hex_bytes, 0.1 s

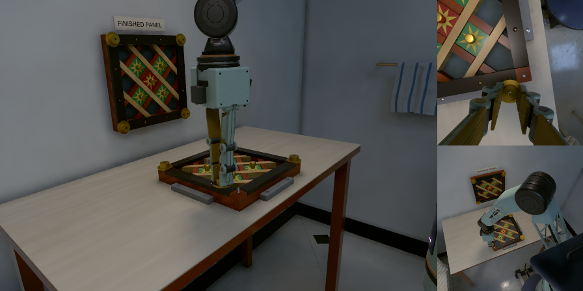R -1 270 665, 0 100 1, 50 0 -87, 25. Base. Camera 359, -1 29 96, 100 3 0

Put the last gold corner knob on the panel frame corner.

800800800800800800FFC800800800
